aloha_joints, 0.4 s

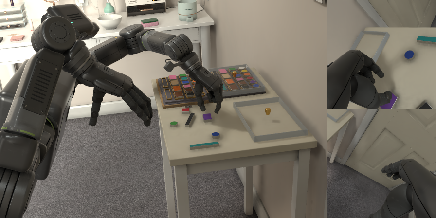R joints 164 75 -78 119 -72 112 -133, 368 -329 263, 0 0 -100, 100 0 0, 96, tips 15 -12 123, 21 106 124, 4 106 125, -13 107 122, -28 104 102. L joints 123 42 -90 103 80 -63 34, 608 99 56, 2 -1 -100, -85 53 -2, 18, tips 15 -24 125, 15 -70 125, 6 -43 74, -10 -40 66, -22 -39 59. Torso joints 73. Base. Camera 478 -1168 684, -1 90 -44, 100 -2 -8
[2.150, 0.728, -1.564, 1.803, 1.399, -1.108, 0.597, 0.18, 0.015, -0.024, 0.125, 0.015, -0.070, 0.125, 0.006, -0.043, 0.074, -0.010, -0.040, 0.066, -0.022, -0.039, 0.059, 2.864, 1.317, -1.362, 2.075, -1.262, 1.948, -2.316, 1.00, 0.015, -0.012, 0.123, 0.021, 0.106, 0.124, 0.004, 0.106, 0.125, -0.013, 0.107, 0.122, -0.028, 0.104, 0.102, 0.073, 0.000, 0.000, 0.000]

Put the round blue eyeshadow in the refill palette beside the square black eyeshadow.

[2.143, 0.492, -1.588, 1.711, 1.309, -1.122, 0.783, 0.18, 0.015, -0.024, 0.125, 0.015, -0.069, 0.125, 0.006, -0.043, 0.074, -0.010, -0.040, 0.066, -0.021, -0.039, 0.059, 2.862, 1.319, -1.364, 2.078, -1.263, 1.946, -2.316, 1.00, 0.015, -0.012, 0.123, 0.021, 0.106, 0.124, 0.004, 0.106, 0.125, -0.013, 0.107, 0.122, -0.028, 0.104, 0.102, 0.074, 0.000, 0.000, 0.000]
